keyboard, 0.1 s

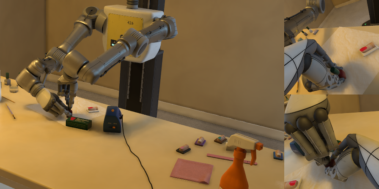R -258 616 1505, 79 59 16, 20 0 -98, 6, tips 16 36 133, 17 68 135, 7 48 67, -11 46 60. L -257 574 1504, 0 100 1, 47 0 -88, 12, tips 15 -30 134, 16 -71 135, 7 -47 75, -11 -44 70. Camera 637, 3 32 95, 100 -8 0

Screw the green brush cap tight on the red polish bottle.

R> x6 L> w1 q5 x1
